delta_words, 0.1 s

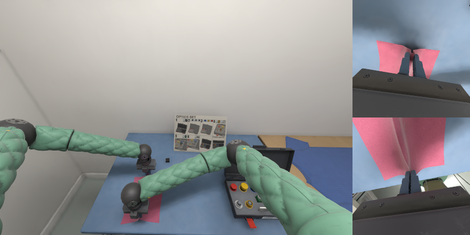R -185 781 281, 0 100 0, 100 0 -3, 2. L -181 781 511, 0 100 0, 100 0 -2, 10. Base. Camera 837, 0 55 83, 100 0 0

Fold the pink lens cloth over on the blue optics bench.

R up 4 close 2 L up 4 near 1 tipaway 0 close 5 B500500500
